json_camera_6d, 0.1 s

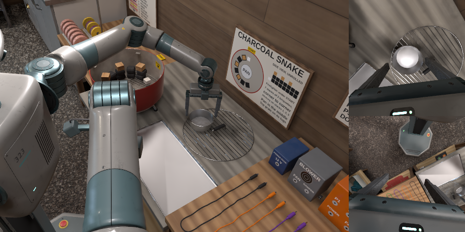R -115 160 682, -3 72 69, 9 -69 72, 128. L 129 -13 1388, -4 72 70, 100 5 0, 128. Base. Camera 1034, 3 -72 -70
{"right": {"position": [-0.115, 0.160, 0.682], "rotation": [-0.996, -0.083, 0.038, 0.085, -0.691, 0.718], "gripper": 0.128}, "left": {"position": [0.129, -0.013, 1.388], "rotation": [0.030, -0.697, 0.717, 0.999, 0.046, 0.003], "gripper": 0.128}, "base": [0.000, 0.000, 0.000]}

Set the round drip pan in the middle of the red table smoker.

{"right": {"position": [-0.115, 0.160, 0.682], "rotation": [-0.996, -0.083, 0.038, 0.085, -0.691, 0.718], "gripper": 0.128}, "left": {"position": [0.131, -0.007, 1.396], "rotation": [0.022, -0.699, 0.715, 0.999, 0.035, 0.004], "gripper": 0.128}, "base": [0.000, 0.000, 0.000]}
